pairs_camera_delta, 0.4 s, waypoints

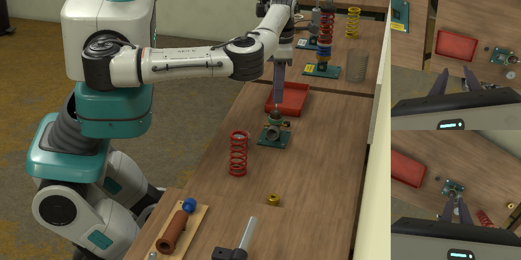R 225 -91 1787, 0 87 48, 0 48 -87, 16. L 226 -235 2001, 0 88 48, 8 48 -87, 48. Base. Camera 932, 0 -87 -49

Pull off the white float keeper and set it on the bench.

R: position x=-8 y=+75 z=-52 rotation rx=+0.0 ry=-0.2 rz=+0.3 grip=-16 | L: position x=+0 y=+0 z=+0 rotation rx=+0.1 ry=+0.0 rz=+0.0 | base forward=+0 left=+0 turn_left=+0.0
